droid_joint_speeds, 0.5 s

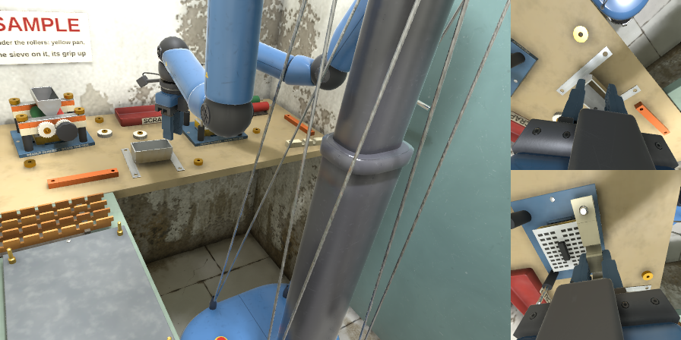R joints -30 14 84 0 -98 119, 465 5 102, -1 0 -100, -100 -1 1, 21. L joints -2 -10 112 0 -102 -144, 370 208 103, 0 0 -100, -57 82 0, 34. Torso joints 797. Base. Camera -526 539 572, 70 -49 -51, -51 -85 12

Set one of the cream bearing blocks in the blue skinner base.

[0.00, 0.01, -0.15, 0.00, 0.14, 0.00, 0.66, 0.00, 0.00, 0.00, 0.00, 0.00, 0.00, 0.64, 0.000, 0.000, 0.000, 0.000]
